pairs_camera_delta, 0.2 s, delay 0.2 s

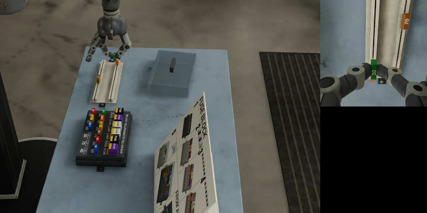R -180 -208 1942, 1 77 64, -100 -3 5, 2, tips 0 -14 175, 30 100 174, 0 12 177, -30 96 176. Camera 2027, 0 -77 -64

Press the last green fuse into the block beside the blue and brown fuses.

position x=-11 y=+24 z=-76 rotation rx=-0.1 ry=-0.1 rz=+0.2 grip=-2 thumb thumb_x=+0 thumb_y=+20 thumb_z=-11 index index_x=+0 index_y=-1 index_z=+0 middle middle_x=+0 middle_y=-33 middle_z=-19 ring ring_x=+0 ring_y=-1 ring_z=+0
